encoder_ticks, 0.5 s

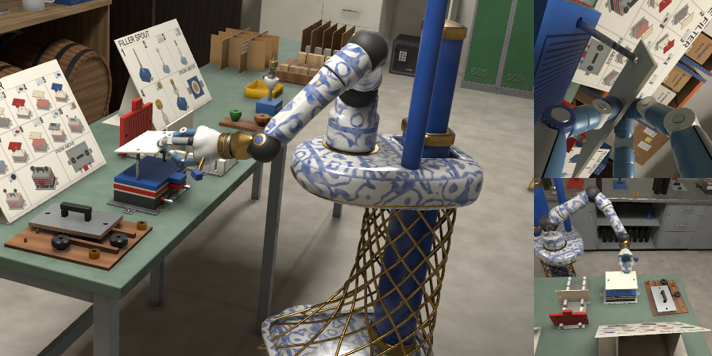R joints -76 56 -41 97 -69 50 139, 602 228 1003, 83 -52 -19, 16 -10 98, 0, tips 0 -10 146, 6 4 146, -5 4 145. Torso joints 529. Base. Camera 775 1931 1635, -23 -90 -38, -97 21 8
1182,2681,1581,3156,1267,2617,3629,0,0,-10,146,6,4,146,-5,4,145,529,0,0,2048

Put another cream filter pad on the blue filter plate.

1186,2706,1587,3150,1269,2613,3649,4,0,4,138,-12,-7,133,11,-6,133,529,0,0,2048
